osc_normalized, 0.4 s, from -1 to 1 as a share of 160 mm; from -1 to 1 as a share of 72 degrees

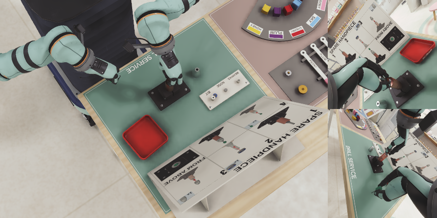R 389 -86 77, 4 3 -100, 83 55 5, 2, tips 13 29 104, 13 49 106, 6 38 53. L 495 43 109, 0 0 -100, -100 -4 0, 7, tips 12 -27 105, 20 -47 106, 5 -47 105. Base. Camera 835 -232 1234, -24 18 -95, 58 82 1

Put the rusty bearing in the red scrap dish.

[0.000, 0.000, 0.000, 0.000, 0.000, 0.000, 1.00, -0.002, -0.006, -0.002, 0.005, -0.005, -0.009, 0.000, 0.000, 0.000, 0.002, 0.000, 0.040, 0.000, 0.000, 0.000, 1.00, 0.004, -0.061, -0.008, -0.005, 0.030, -0.004, 0.000, -0.014, -0.002, 0.000, 0.000, 0.000]
